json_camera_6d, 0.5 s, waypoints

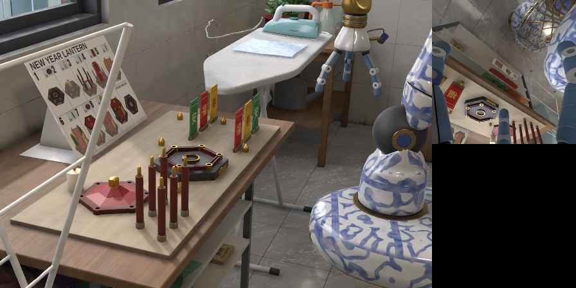R 333 -149 1597, -3 93 36, -15 35 -92, 142, tips 0 -82 147, 71 41 147, -71 41 147. Base. Camera 671, 3 -93 -36
{"arm": {"position": [0.333, -0.149, 1.597], "rotation": [0.988, 0.083, -0.133, -0.154, 0.355, -0.922], "gripper": 0.142, "thumb": [0.000, -0.082, 0.147], "index": [0.071, 0.041, 0.147], "middle": [-0.071, 0.041, 0.147]}, "base": [0.000, 0.000, 0.000]}

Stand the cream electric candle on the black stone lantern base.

{"arm": {"position": [0.333, -0.149, 1.598], "rotation": [0.988, 0.082, -0.133, -0.154, 0.353, -0.923], "gripper": 0.142, "thumb": [0.000, -0.082, 0.147], "index": [0.071, 0.041, 0.147], "middle": [-0.071, 0.041, 0.147]}, "base": [0.058, -0.114, -0.001]}
